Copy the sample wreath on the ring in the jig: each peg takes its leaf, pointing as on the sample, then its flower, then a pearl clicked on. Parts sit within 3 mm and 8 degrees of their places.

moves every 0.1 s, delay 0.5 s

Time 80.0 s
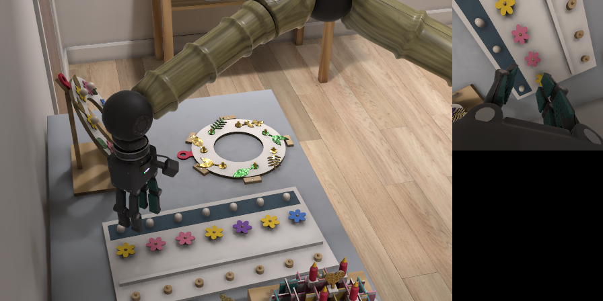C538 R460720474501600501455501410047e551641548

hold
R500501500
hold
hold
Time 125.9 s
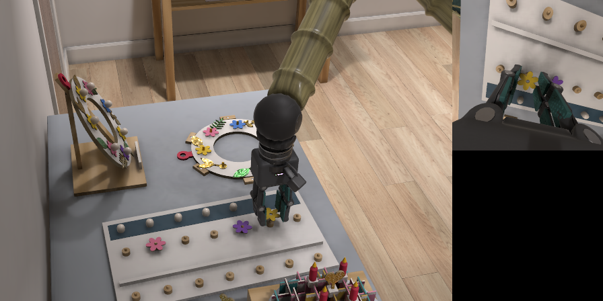C538 R527728489500600500404500472035e584621582

R469502561500497500500
R470504559501497500500
R474509549
R480515538501499501500
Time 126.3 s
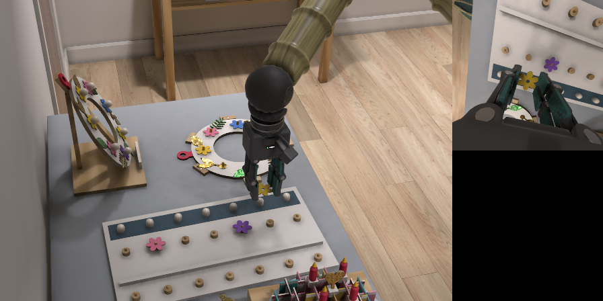C538 R521719499500600500404500470035e590621588

R488519523501499501500
R494521511
R498519503
R499514500
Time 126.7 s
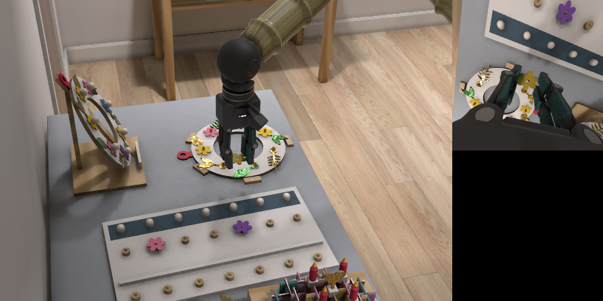C538 R508719524500600500406500466035e596629597

R501508499
R501505499
hold
hold
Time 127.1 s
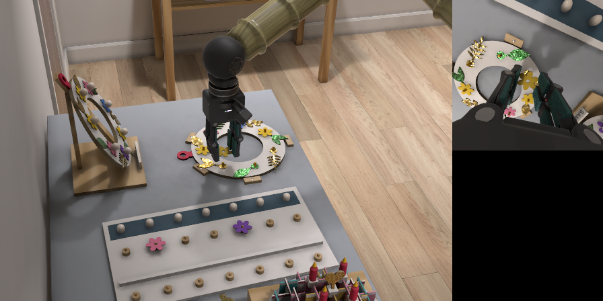C538 R502727535500600500406500465035e596634600

hold
R500501499500499500500
R501503500
R501504500
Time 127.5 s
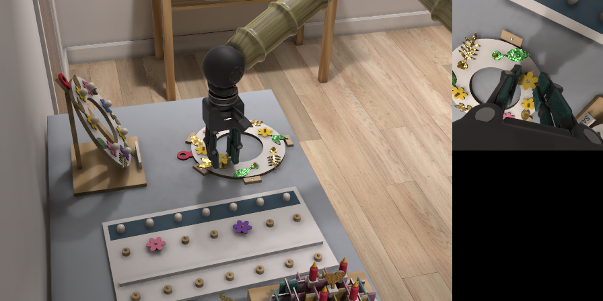C538 R501731536500600501406500465035e595635600

R501503500
R501503499
R500504499
R500504499
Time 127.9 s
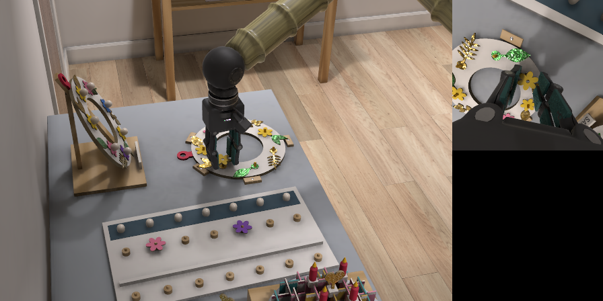C538 R501731535500600501407500464035e595635600

R500505499
R500505499
R500503500
hold
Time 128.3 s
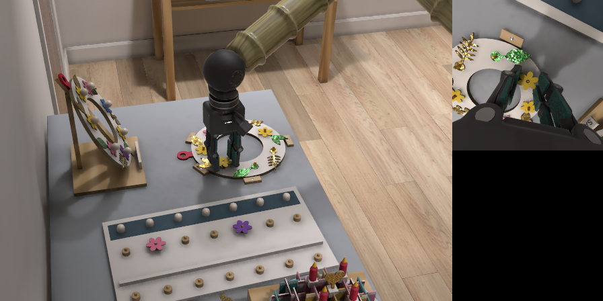C538 R502733536500600500407500464035e595636600

hold
R500500500
R500498500500500500510
R500498500500500500509
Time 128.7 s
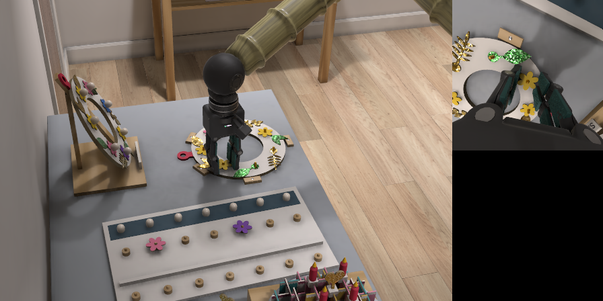C538 R502735535500600500407500464035e594637600

hold
hold
R500500499
hold
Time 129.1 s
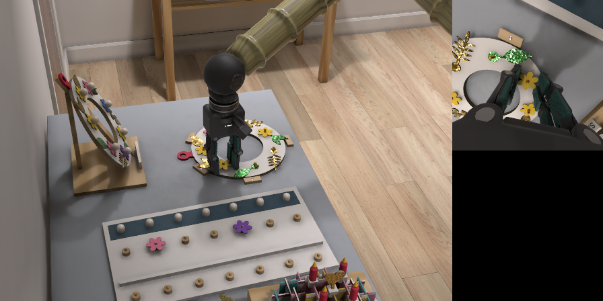C538 R502735536499600500407500464035e594637600

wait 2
R500496499
R500492499500500500503
R500482499
R500474499
R498469494500499500500
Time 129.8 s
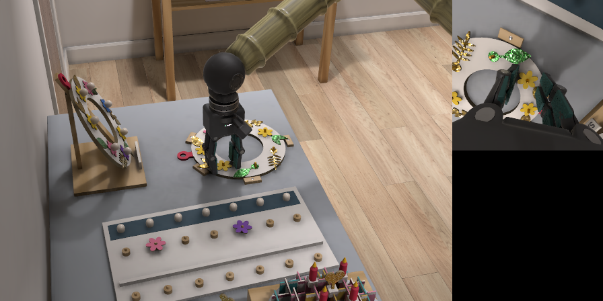C538 R502735536499600500407500464044e594637600

R494471487500498499500
R485478473500496499500
R477488459500493500500
R471496446500491500500
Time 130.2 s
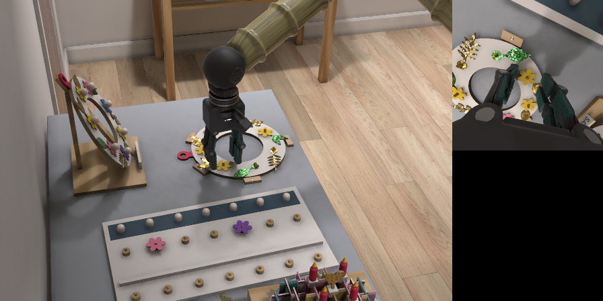C538 R501729535499600500407499464047e595635600

R468499440500490500500
R467501437500489500500
R467501437500489501500
R467502437500490501500
